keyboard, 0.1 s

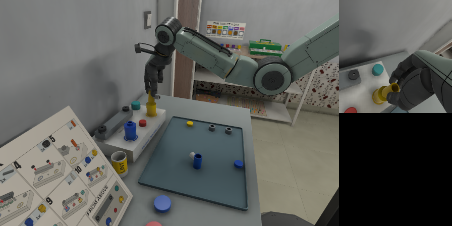R -60 328 769, -3 99 -13, -29 12 95, 18, tips 20 36 149, 31 74 150, 7 73 150, -13 52 67. Base. Camera 1291, 2 49 87, 100 -4 0

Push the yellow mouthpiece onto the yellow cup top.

> s1 x14
